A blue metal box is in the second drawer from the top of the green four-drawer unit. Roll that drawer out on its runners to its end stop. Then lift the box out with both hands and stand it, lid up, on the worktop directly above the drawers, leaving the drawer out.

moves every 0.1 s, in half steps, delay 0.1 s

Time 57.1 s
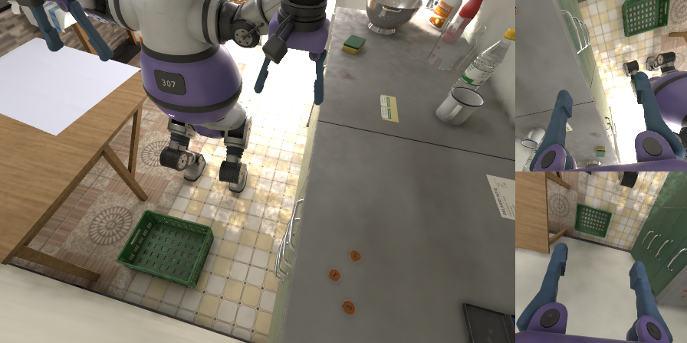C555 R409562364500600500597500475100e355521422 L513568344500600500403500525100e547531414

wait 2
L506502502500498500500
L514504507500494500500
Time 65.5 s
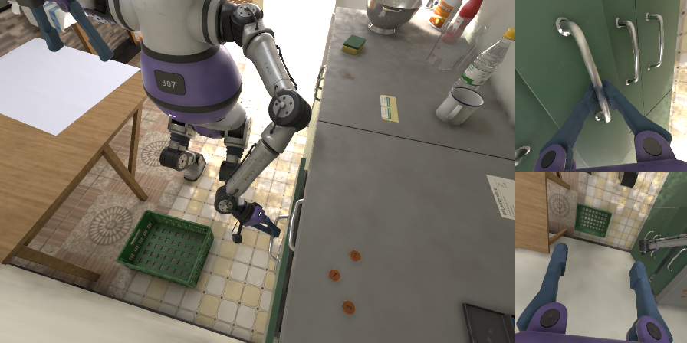C555 R409562364500600500597500475100e355521422 L514688319575559472443580516001e519601371

L393502526490506512500e458504486
L389500526492506512500
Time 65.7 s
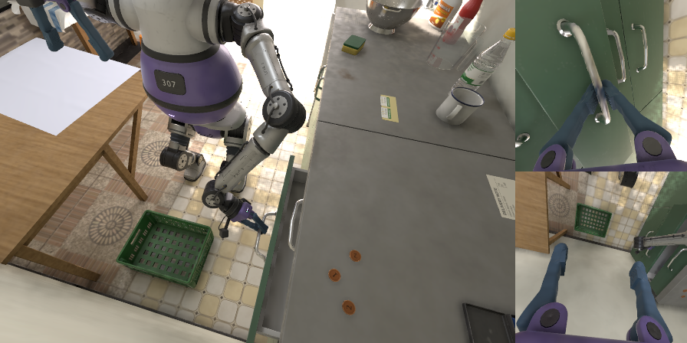C555 R409562364500600500597500475100e355521422 L506688321573560469441579516001e517601370

L387500526492508512500
L389500526492508512500
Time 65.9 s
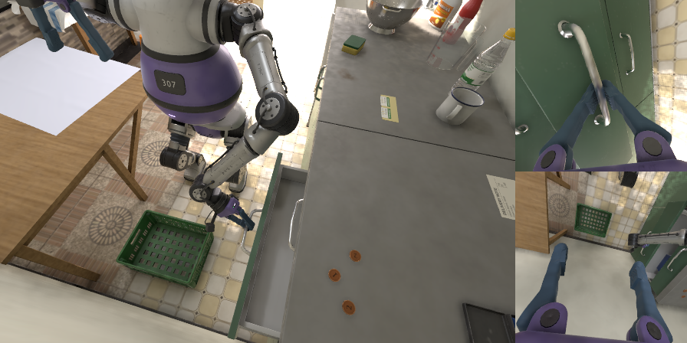C555 R409562364500600500597500475100e355521422 L494689324570562466439578516001e512602369

L389500526492506512500e444510492
L389500526492508512500e440510494
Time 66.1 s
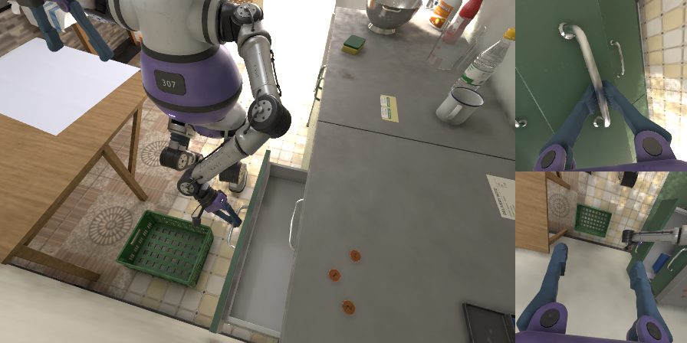C555 R409562364500600500597500475100e355521422 L480689327566564462436575516001e504604367

L387498526492508512500e438512496
L389498526492508512500e438516500
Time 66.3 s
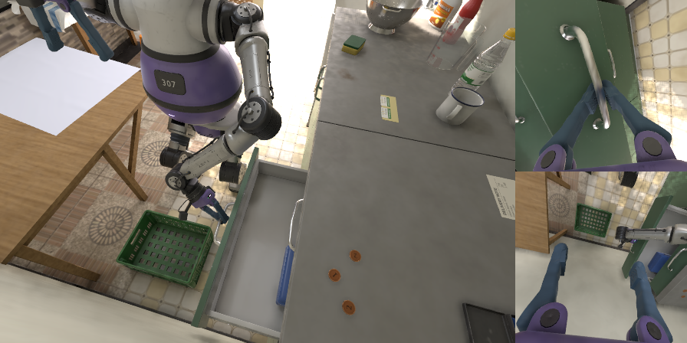C555 R409562364500600500597500475100e355521422 L468689330563566458434573517001e497606367

L389498526492508512500e434514501
L389498526492508512500e430512505
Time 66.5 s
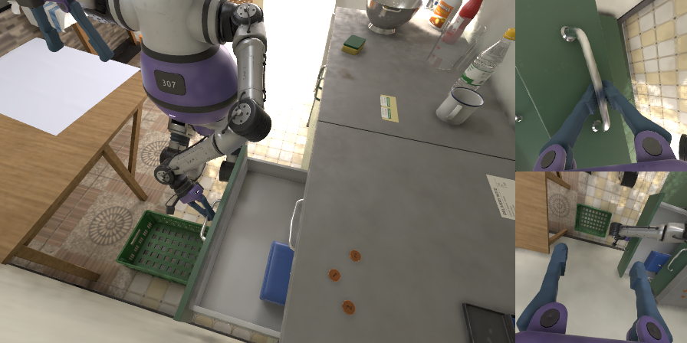C555 R409562364500600500597500475100e355521422 L460689332560567456433572517001e494607367

L387498528494508512500e430514509
L387496528494510512500e427516513
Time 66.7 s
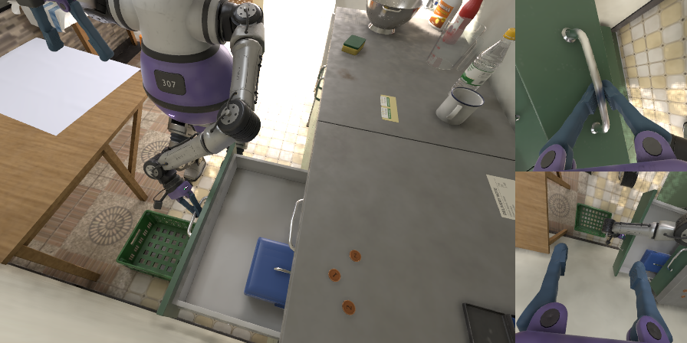C555 R409562364500600500597500475100e355521422 L446689335555568452430569517000e482609368

L389496526494510510500e427512517
L395496526494508510500e427510519
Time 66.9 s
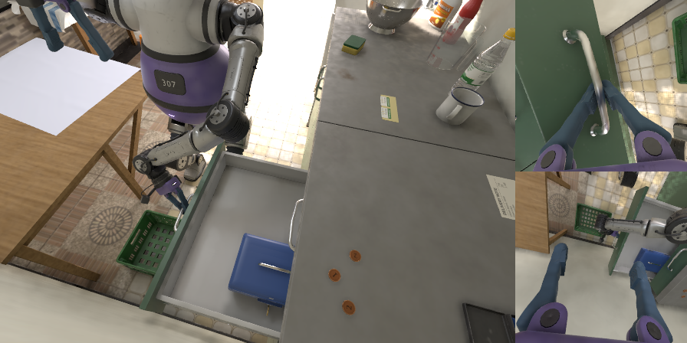C555 R409562364500600500597500475100e355521422 L434690338552568449428568518000e474611370

L411496521496508508500
L431494517498506506500
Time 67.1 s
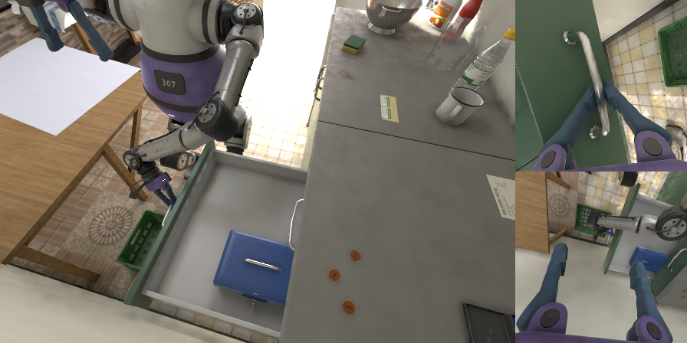C555 R409562364500600500597500475100e355521422 L425690340549569446427566518000e467612372

L450494512
L458494510498502504500
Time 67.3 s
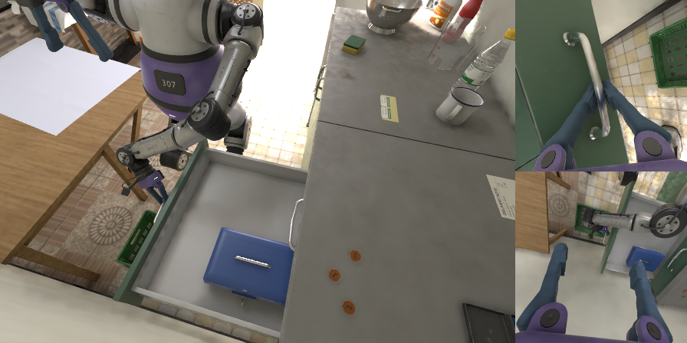C555 R409562364500600500597500475100e355521422 L419690341548569446427565519000e463613374

L462494511
L466494509
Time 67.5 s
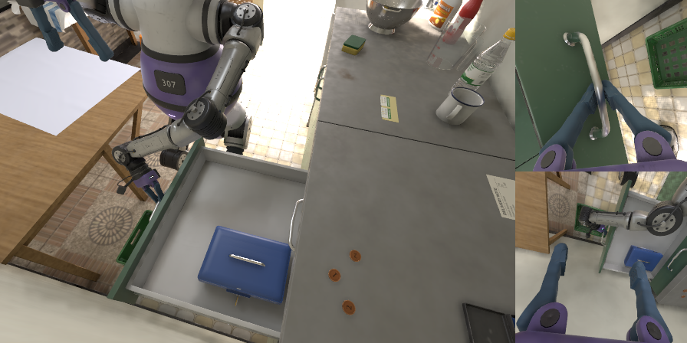C555 R409562364500600500597500475100e355521422 L416690342548569445426565518000e461614375

L472494507
hold
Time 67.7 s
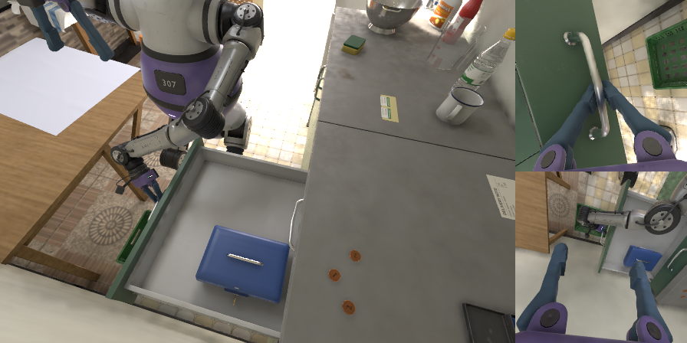C555 R410562364500600500597500475100e355521422 L416690342548569446426565517000e460614376

hold
L486494503500504502529
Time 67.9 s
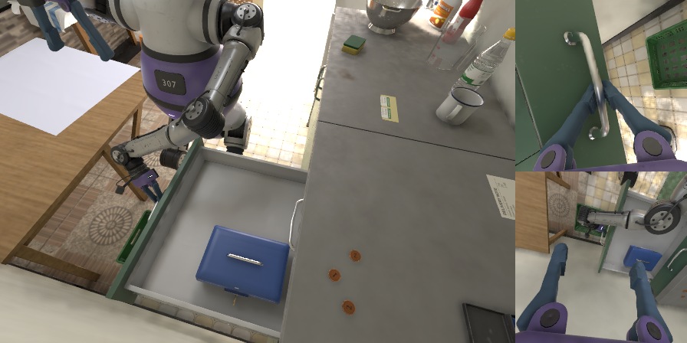C555 R410562364500600500597500475100e355521422 L416690342548569446426565517000e460614376

L498494500
L502494500
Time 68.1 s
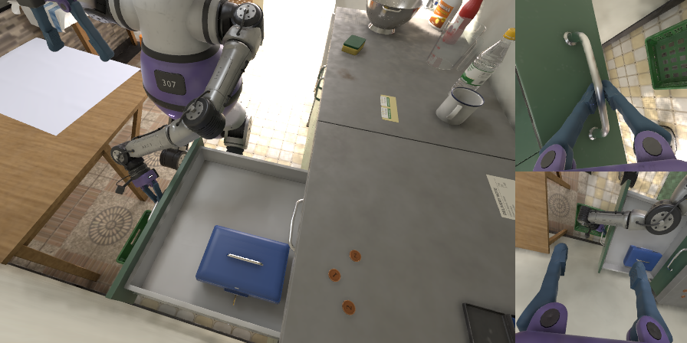C555 R409562364500600500597500475100e355521422 L416689342547569445426564518009e461614375

L504494500
L494486510e494490498
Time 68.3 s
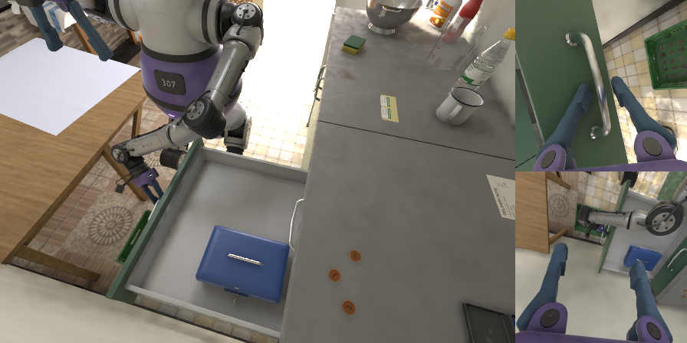C555 R409562364500600500597500475100e355521422 L416689342546569445426564518034e462613375

L485470519e492480496
L479448527504500504500e498470488
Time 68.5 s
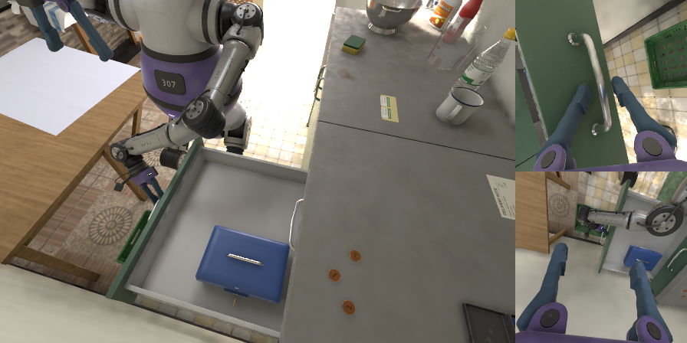C555 R409562364500600500597500475100e355521422 L415686344546569445426564519035e461611374

L483428525508496508500
L497416516512492512500
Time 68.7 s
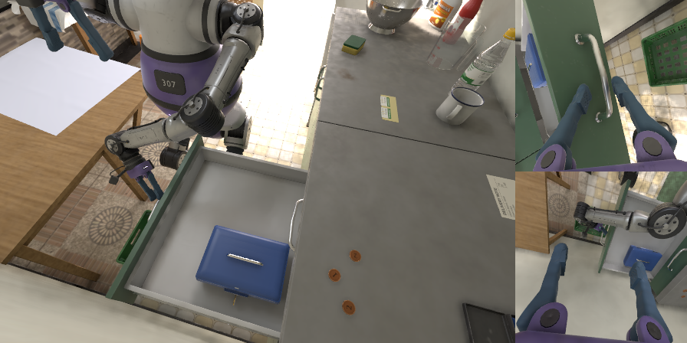C555 R409562364500600500597500475100e355521422 L413680347545571446424562520035e461609373

L512412504513490515500
L530414495515488517500e561444468
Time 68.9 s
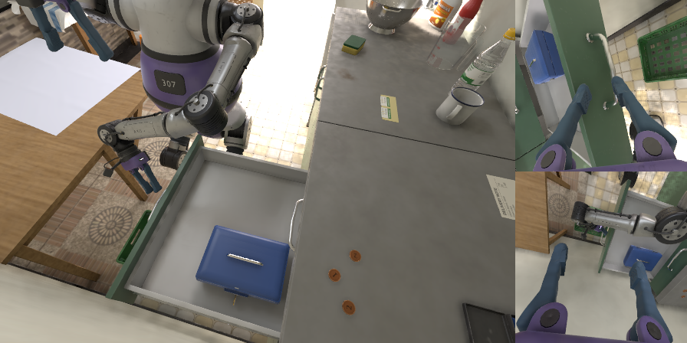C555 R409562364500600500597500475100e355521422 L414668348542577452419556520035e467603369

L546424490515488519540e573434469
L561438486515488519540e591448475
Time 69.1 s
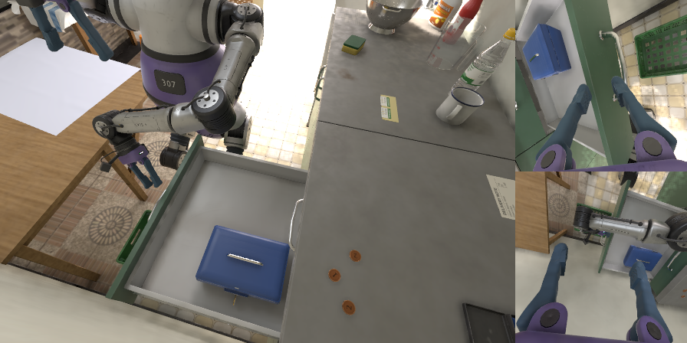C555 R409562364500600500597500475100e355521422 L418659347538583459415549519036e475595365

L569450485515490517540e597464484
L559462486514492513540e580480493
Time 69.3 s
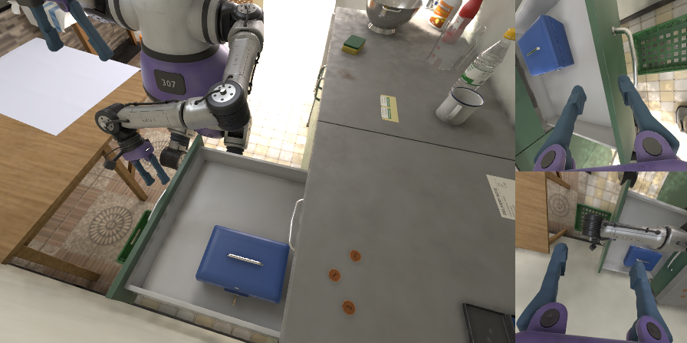C555 R409562364500600500597500475100e355521422 L426653346533587465411541518076e486591363

L542474490510494508524e558488498
L522488495504496504500
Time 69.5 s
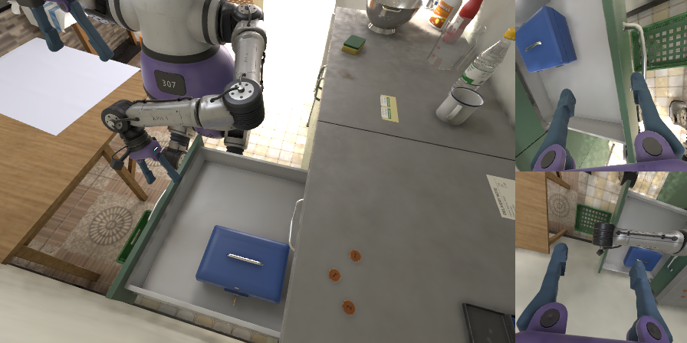C555 R409562364500600500597500475100e355522422 L431650344531590469409537518100e493590363

L506496498
hold
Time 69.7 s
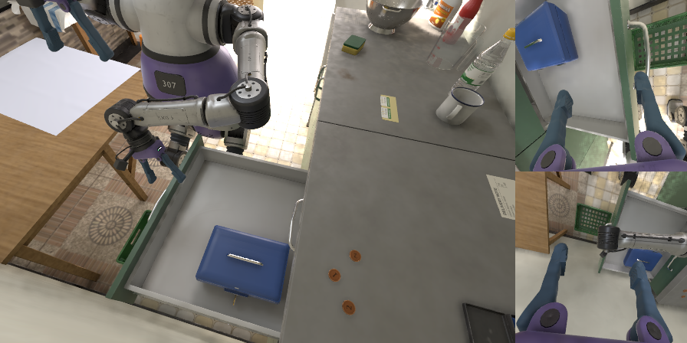C555 R409562364500600500597500475100e355522422 L432650344530590469409537517100e494589363

hold
hold
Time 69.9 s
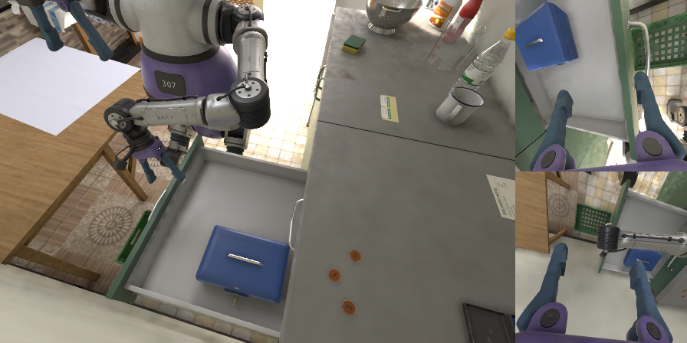C555 R409562364500600500597500475100e355522422 L432650344530590469409537517100e494589363

L504504496502496500500
L513510486504490500500
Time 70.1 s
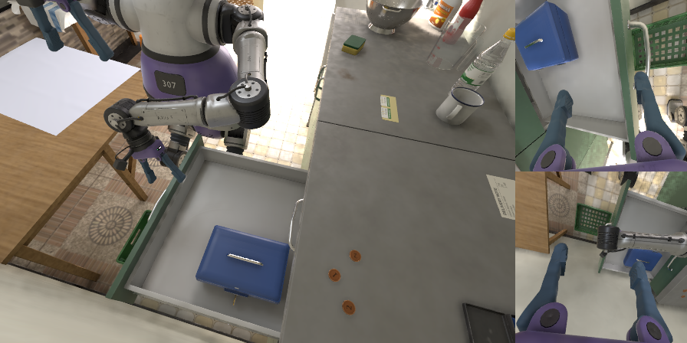C555 R409562364500600500597500475100e355522422 L432650344531590470409537517100e494589363

L525518473506478502500e510494500
L537524461508466506500e518488501
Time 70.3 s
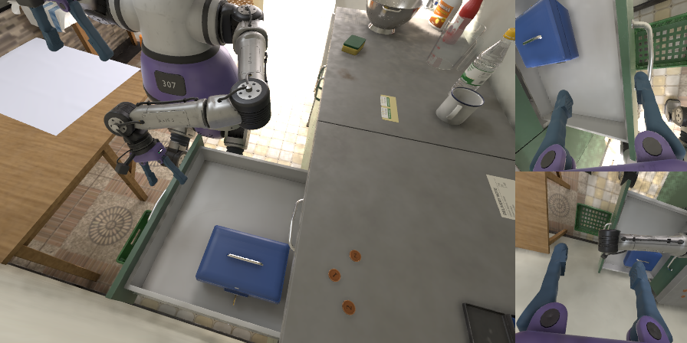C555 R409562364500600500597500475100e355522422 L433651342532591473408536513100e495590363

L548528450510456508500e522490501
L560532440512446510500e528498503
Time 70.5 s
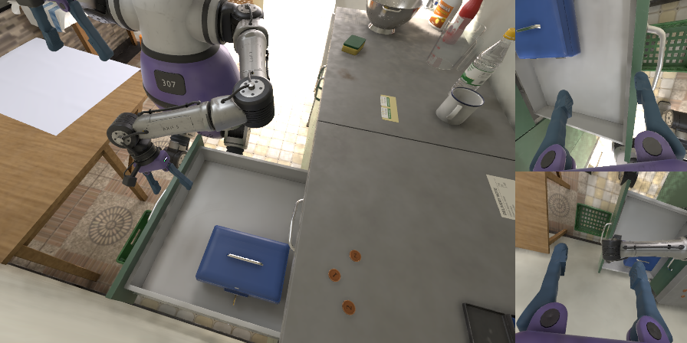C555 R409562364500600500597500475100e355521422 L440655336533593484406533496100e498588363

L573530429510438512500e530492503
L581526423505432516500e532488503
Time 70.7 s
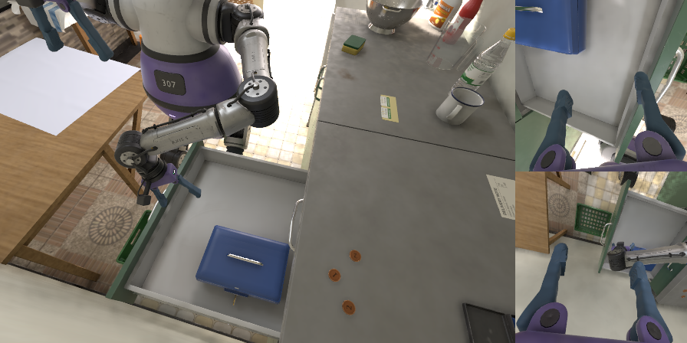C555 R409562364500600500597500475100e355521422 L445658330532594493407530480100e499588364

L589520417501428518500e536488505
L597512414497426520500e534490503
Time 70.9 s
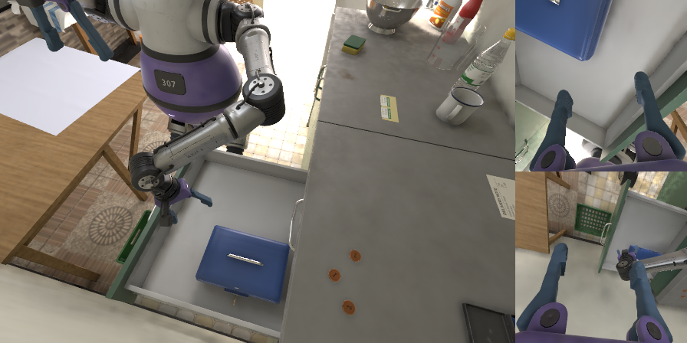C555 R409562364500600500597500475100e355521422 L458661319525597504417524450100e505586364

L599506414493426520500e538492509
L599498418489430518500e532494507
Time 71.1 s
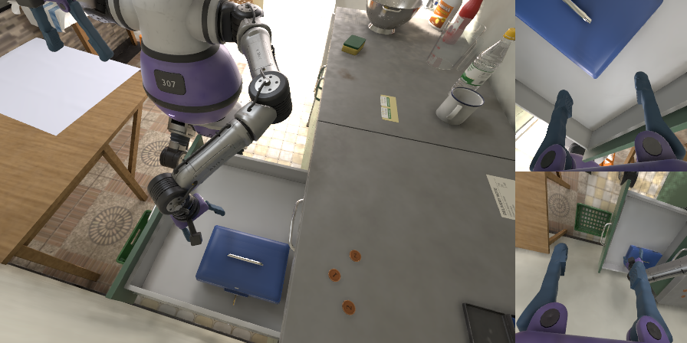C555 R409562364500600500597500475100e355521422 L466662312518598508428519433100e506586365

L597492426487436516500e530494507
L589488435485446513500e528494507
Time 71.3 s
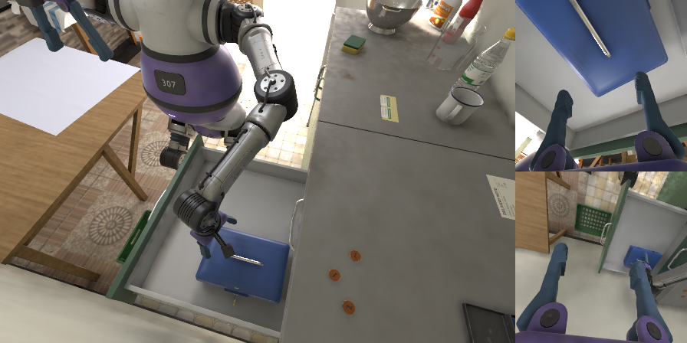C555 R409562364500600500597500475100e355521422 L479661301507599507453510412100e511585366

L576488449488458512500e522494505
L555490464490470508500e516494505
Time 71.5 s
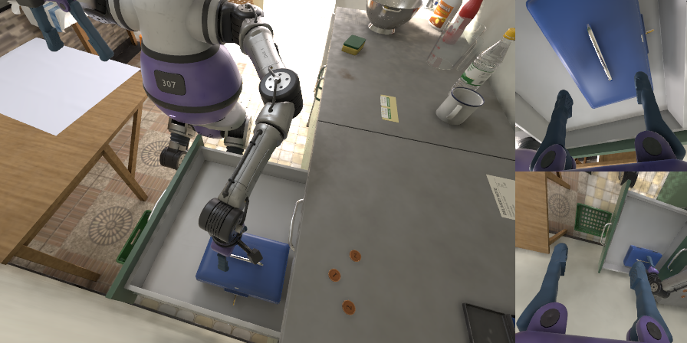C555 R409562364500600500597500475100e355521422 L488660295502600503468503405100e514584366

L533494479494482504500e510496504
hold
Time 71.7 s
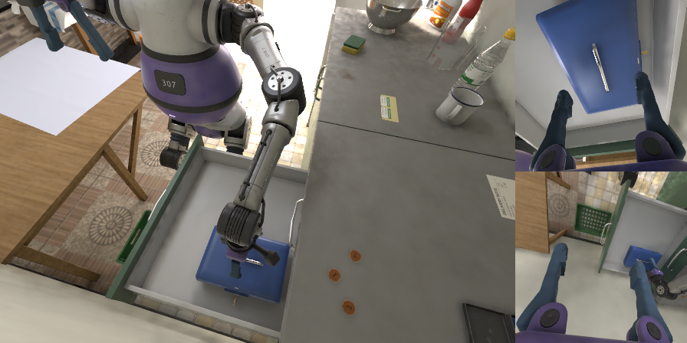C555 R409562364500600500597500475100e355521422 L492659293500600501476501403100e515584367

L502500498
hold
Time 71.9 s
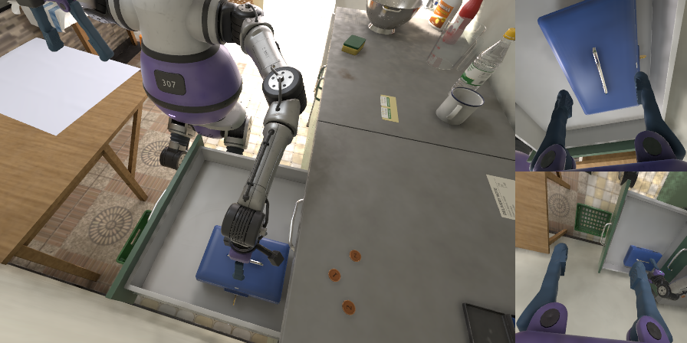C555 R409562364500600500597500475100e355521422 L493659292500600500476500403100e515584367

hold
hold
Re491514486
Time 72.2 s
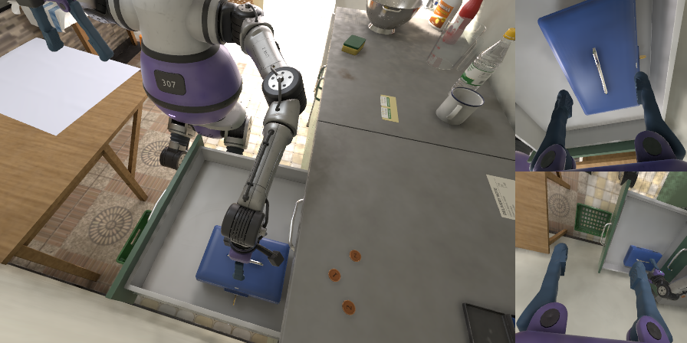C555 R409562364500600500597500475100e355521422 L493659292500600500476500403100e515584367

Re481528473
Re481536467
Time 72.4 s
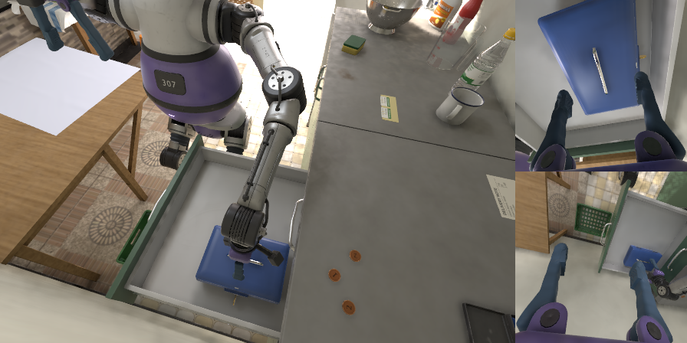C555 R409562364500600500597500475100e353524419 L493659292500600500476500403100e515584367

Re483538467
Re487540469
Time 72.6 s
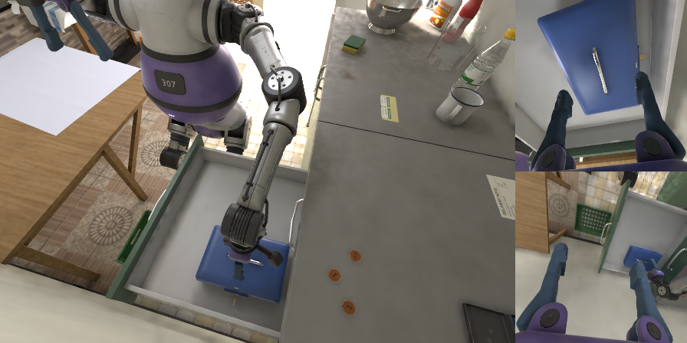C555 R409562364500600500597500475100e351529415 L493659292500600500476500403100e515584367

Re491542470
Re495542470
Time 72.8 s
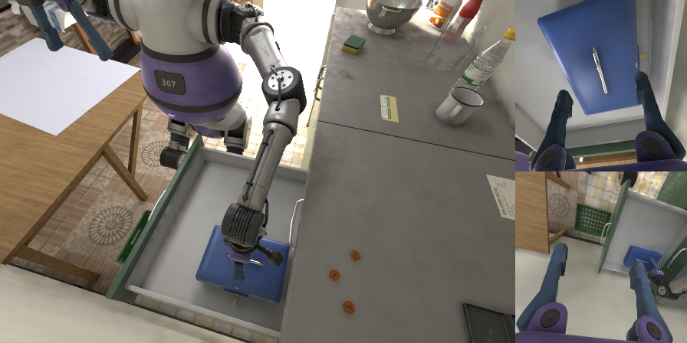C555 R409562364500600500597500475100e350533412 L493659292500600500476500403100e515584367

R506510502500506498500e497538474 L500512500
R512522504500512496500e495528482 L498530500498500500500
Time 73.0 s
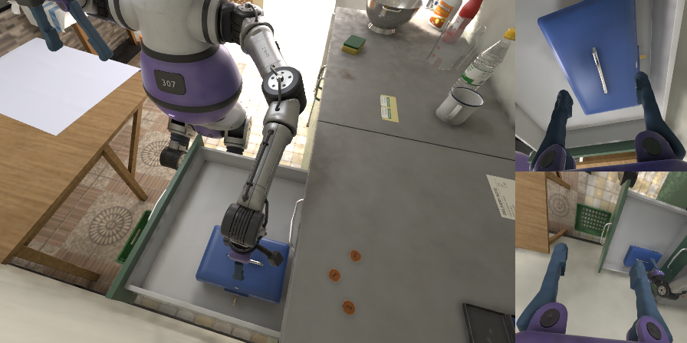C555 R409562364501600500597499474100e350535410 L493659292500600500476500403100e515584367

R520534509502520496500 L498548500
R528544511502530494500 L498556500
